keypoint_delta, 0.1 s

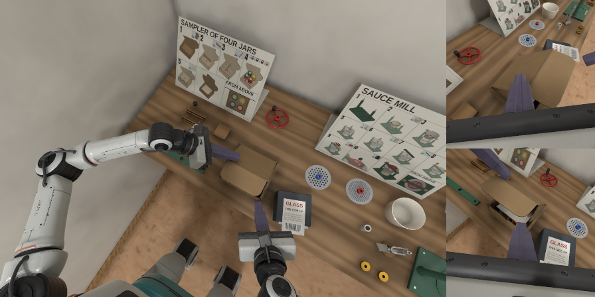R 65 650 36, -2 73 68, 100 0 3, 0. L -2 660 200, 74 67 -2, 14 -19 -97, 0. Base. Camera 1624, -6 94 33, 100 6 0

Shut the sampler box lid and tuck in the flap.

R486498510473503491473503498 L496507493499501501499501501 B500500500
